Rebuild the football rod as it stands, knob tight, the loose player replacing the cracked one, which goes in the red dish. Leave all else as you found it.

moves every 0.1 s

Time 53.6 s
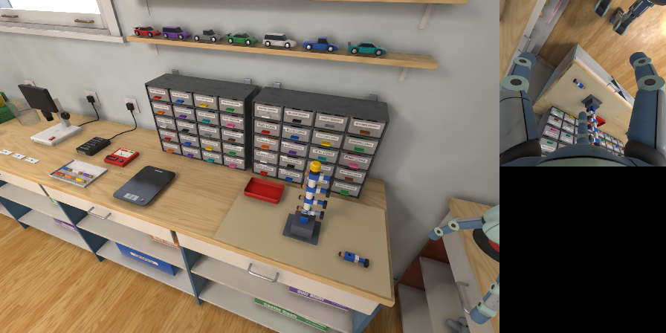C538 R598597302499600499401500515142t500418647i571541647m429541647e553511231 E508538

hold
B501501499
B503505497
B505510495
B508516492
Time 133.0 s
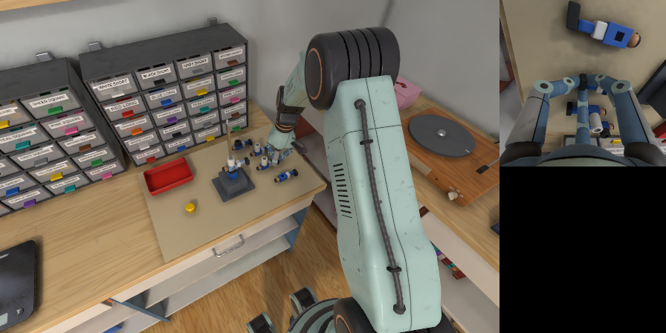C551 R526667390492600495403491479011t500487646i513507646m489507646e536545330 E472552

Rt500497500i503501500m497502500
Rt500495500i504502500m496503500
Rt500490500i507505500m491505500
Ri507505500
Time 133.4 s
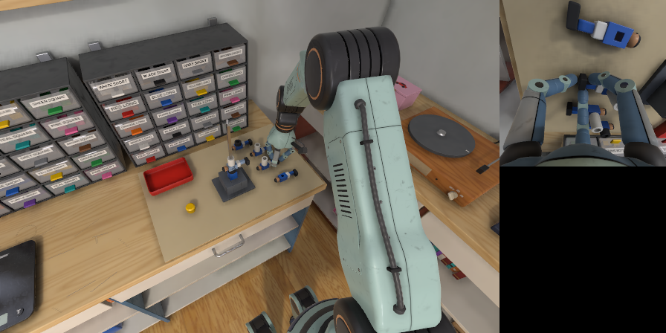C551 R526667390492600495403491479025t500479646i518510646m483510646e536545330 E472552

Ri504503500
hold
Rt500500501
hold
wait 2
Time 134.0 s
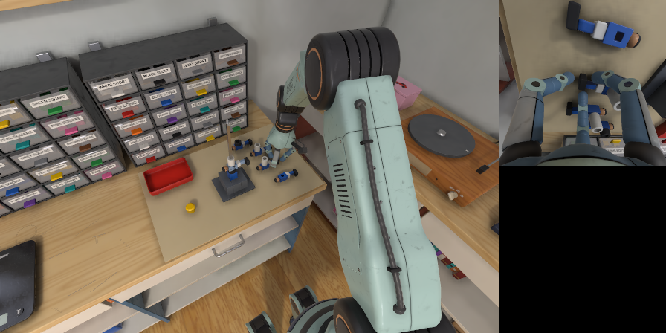C551 R526667390492600495403491479032t500476647i521512646m479512646e536545330 E472552

R500495500
R500489500
R500480500
R499473498
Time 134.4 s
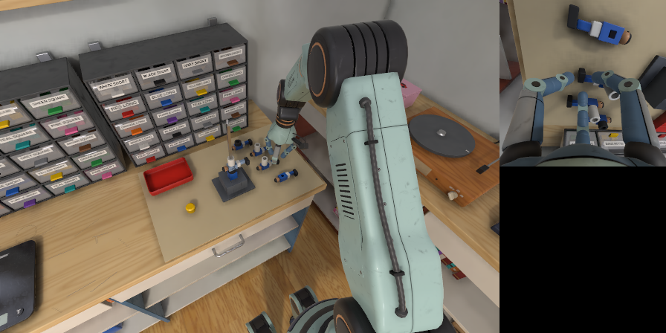C551 R526661390492600495403491479032t500476647i521512646m479512646e536542328 E472552

R493470495
R486470489
R478470484500500501500
R471469479
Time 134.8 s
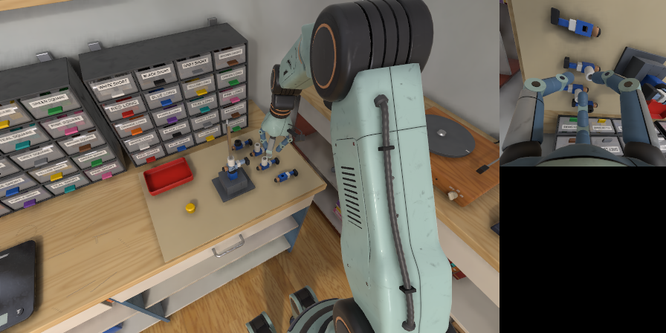C551 R518647385491599495403490479032t500476647i521512646m479512646e534534320 E472552

R469468477499500501500
R470470478499500501500
R472475480
R476483483499500501500
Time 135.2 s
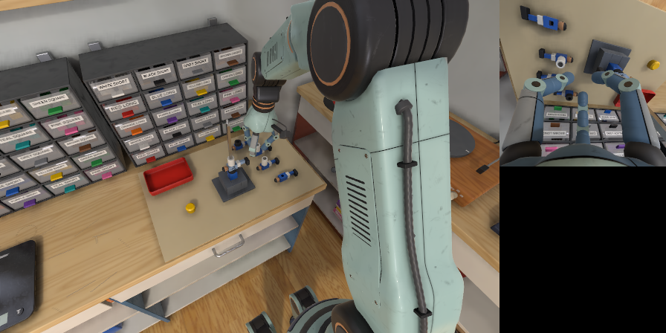C551 R505635376490599495403490479032t500476647i521512646m479512646e530525309 E472552

R481497487
R485510491
R489517494500500501500
R493520497
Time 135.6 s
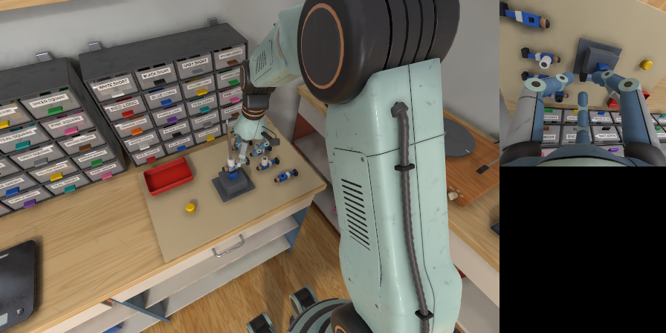C551 R499640372490599494403489480032t500476647i521512646m479512646e528525308 E472552

R497518498
R499513500
hold
R500502500
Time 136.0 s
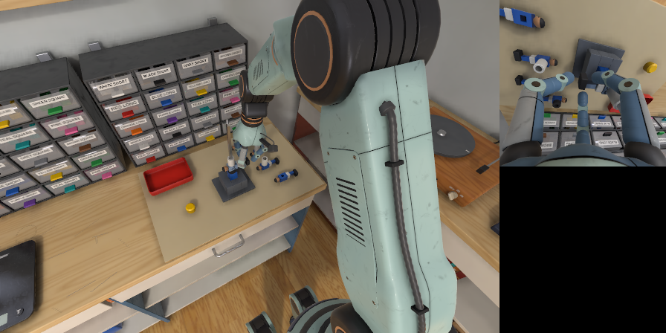C551 R499644372489599494403488480032t500476647i521512646m479512646e527527310 E472552

hold
hold
R500500499
R500500499500501500500
hold
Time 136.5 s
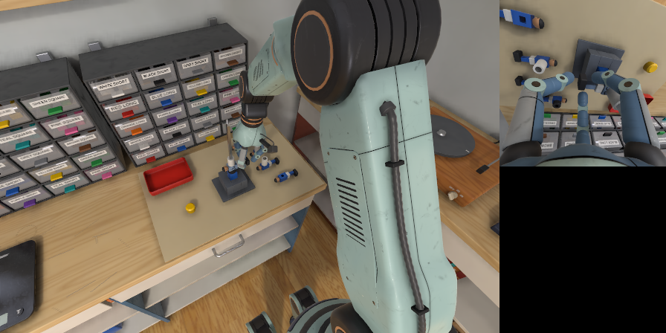C551 R499644371489599495403488480032t500476647i521512646m479512646e527527310 E472552

hold
Rt500505500i496498500m504498500
hold
Rt500506500m504498500
Rt500505500i496498500m504497500
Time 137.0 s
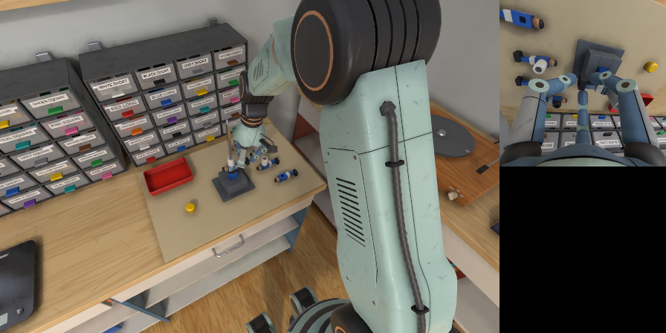C551 R499644371489599495403488480024t500481647i518510646m482511646e527527310 E472552

Rt500505500i496498500m504497500
Rt500505500i496498500m504497500
Rt500505500i496498500m504498500
Rt500500499i496498500m504498500
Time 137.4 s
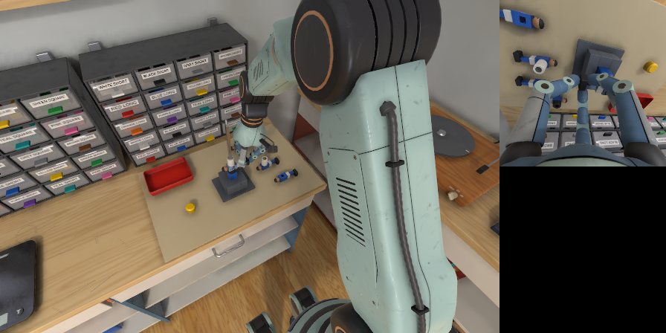C551 R499644371489599495403488480015t500486647i514509647m486508647e527527310 E472552

Rt500499499i500499500m504498500
Rt500505498i496497498m504498498
Rt500512496i489494494m510495494
Rt500517492i482490489m516491489
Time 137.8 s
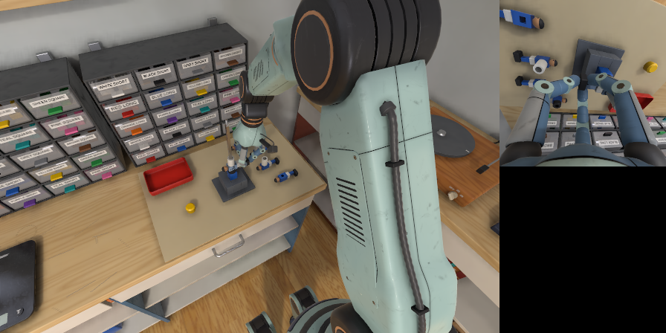C551 R499644371489599495403488480012t500488647i514508647m488507646e527527310 E472552

Rt500514493m515491490
Rt500510495i486491492m511493493
hold
hold
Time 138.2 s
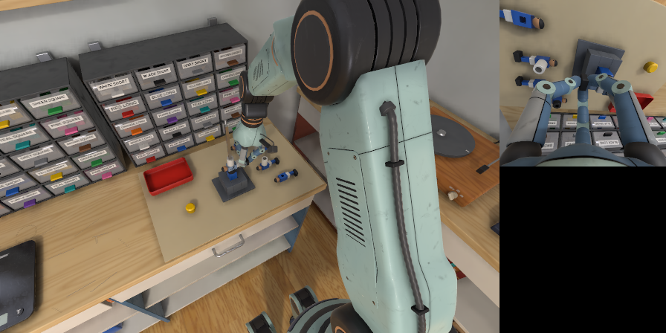C551 R499644371489599495403488480010t500489646i513508647m489507646e527527310 E472552

R501497500499500501500
R501494501
R501489501499500501500
R500486501
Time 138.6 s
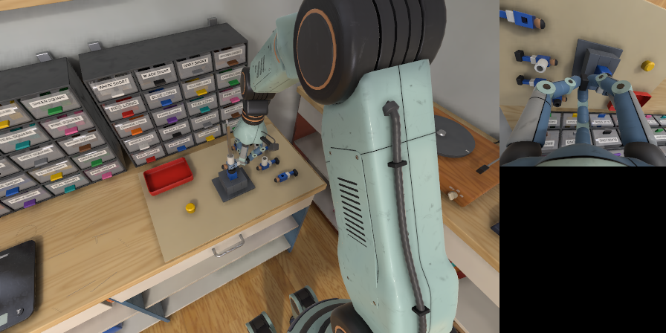C551 R499642372488599493403487481010t500489646i513508647m489507646e528526309 E472552

R500487500
R500491500
R500496500
R500499500
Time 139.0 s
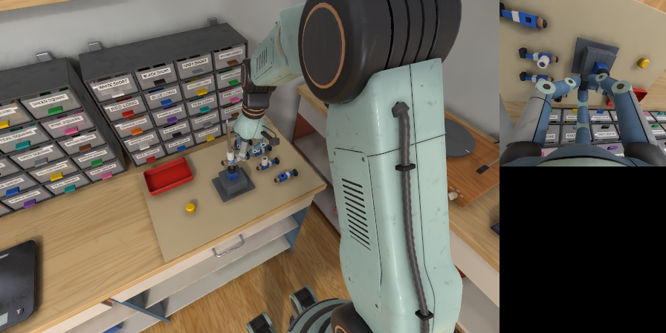C551 R499638372488599493403487481010t500489646i513508647m489507646e528525308 E472552

hold
hold
R500494500
R500487500500499500500
R500476500
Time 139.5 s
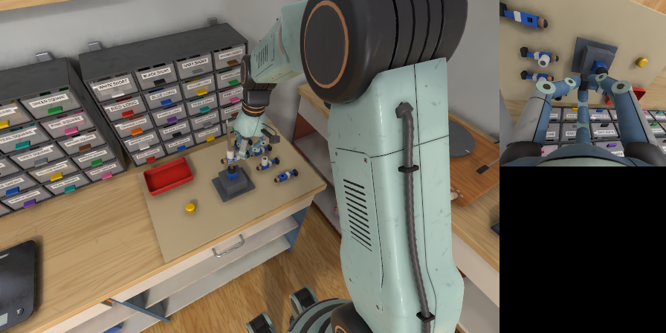C551 R499635372488599493403487480010t500489646i513508647m489507646e529524307 E472552

R500467500
R500461500
R500457500
R500456501
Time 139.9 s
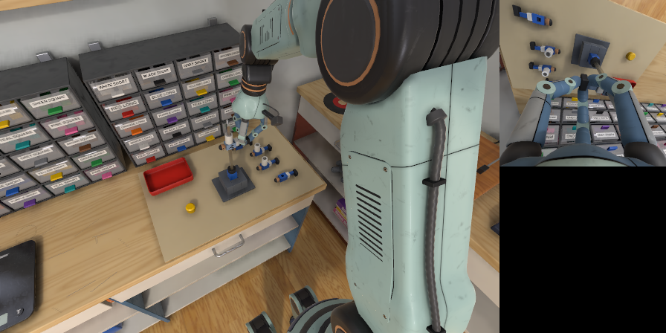C551 R499618372488599493403487480010t500489646i513508647m489507646e531519300 E472552

R500457501t500511495i484489490m513493492
R500461500t500511494i483489489m514492491
R500464500t501513493i482488488m516491490
R500468500t501514493i481487487
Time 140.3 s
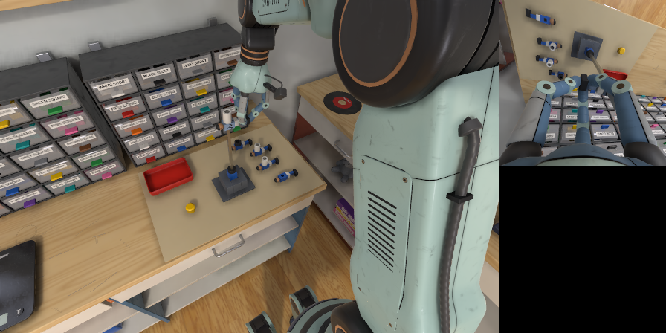C551 R499600372488599493403487480010t500489646i513508646m489506646e532516295 E472552

R500471500
R499472500
R497473500
R489479500
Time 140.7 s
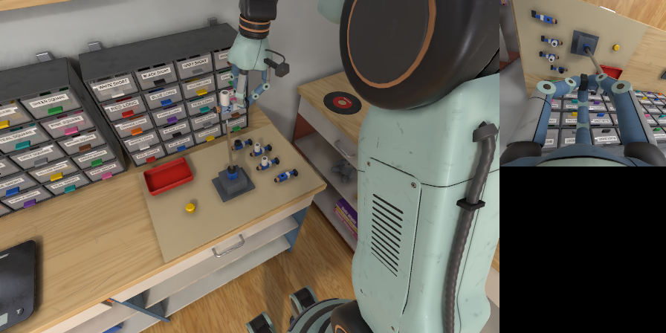C551 R498588372488599493403487480010t500489646i513508646m489507646e533515294 E472552

R480487501
R468495502
R458502502
R455514502
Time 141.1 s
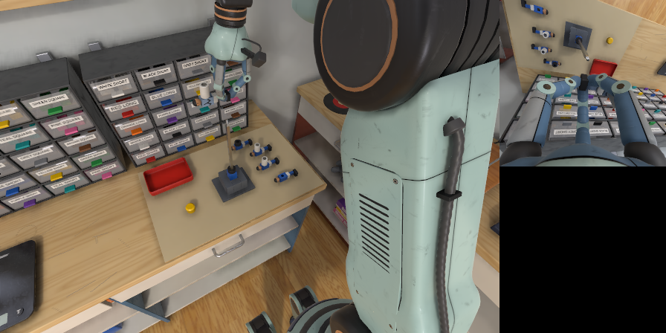C551 R485585373488599493403487480010t500489646i513508646m489506646e528518297 E472552

R457525502
R462534503
R466539502
R469543501500500500500
